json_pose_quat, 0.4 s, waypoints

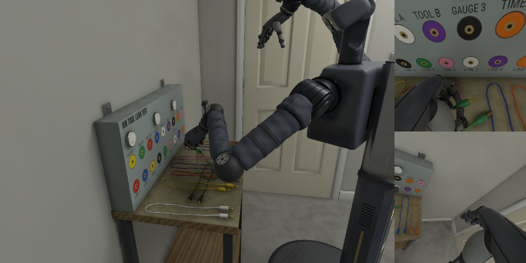R 374 1 1340, 0 0 -100, 100 0 0, 96, tips 15 -12 123, 21 106 124, 4 106 125, -13 107 122, -28 104 102. L 533 328 910, 29 -33 -90, -47 -86 17, 0, tips 17 -35 105, 18 -57 108, 6 -43 67, -10 -40 59, -21 -40 53. Base. Camera -278 963 1369, 73 -59 -35, -64 -77 -5
{"right": {"position": [0.374, 0.001, 1.340], "rotation": [0.000, -0.707, -0.707, 0.000], "gripper": 0.096, "thumb": [0.015, -0.012, 0.123], "index": [0.021, 0.106, 0.124], "middle": [0.004, 0.106, 0.125], "ring": [-0.013, 0.107, 0.122], "little": [-0.028, 0.104, 0.102]}, "left": {"position": [0.533, 0.328, 0.910], "rotation": [0.132, 0.947, -0.225, 0.186], "gripper": 0.000, "thumb": [0.017, -0.035, 0.105], "index": [0.018, -0.057, 0.108], "middle": [0.006, -0.043, 0.067], "ring": [-0.010, -0.040, 0.059], "little": [-0.021, -0.040, 0.053]}, "base": [0.000, 0.000, 0.000]}

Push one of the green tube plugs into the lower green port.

{"left": {"position": [0.510, 0.362, 0.932], "rotation": [0.243, 0.947, 0.018, 0.210], "thumb": [0.021, -0.059, 0.089], "index": [0.024, -0.033, 0.090], "middle": [0.006, -0.044, 0.063], "ring": [-0.010, -0.042, 0.056], "little": [-0.021, -0.041, 0.051]}}
